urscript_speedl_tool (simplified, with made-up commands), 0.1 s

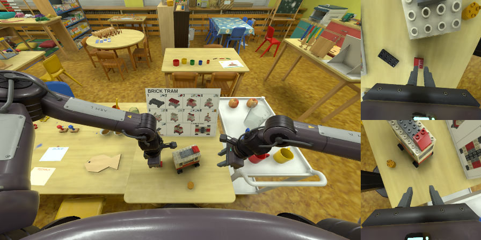R 187 553 220, -33 94 9, 26 0 97, 43. L -115 604 228, 0 100 0, 10 0 -100, 15. Base. Head -1 50. Camera 668, 0 77 64, 100 0 0

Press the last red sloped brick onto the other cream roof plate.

right: speedl(in_tool([0.000, 0.000, 0.000, 0.00, 0.00, 0.00]), a=5)
right: rq_move(154)
left: speedl(in_tool([-0.002, 0.000, 0.027, 0.00, -0.01, 0.04]), a=5)
left: rq_move(221)
set_base([0.000, 0.000, 0.00])
set_head([0.00, 0.00])
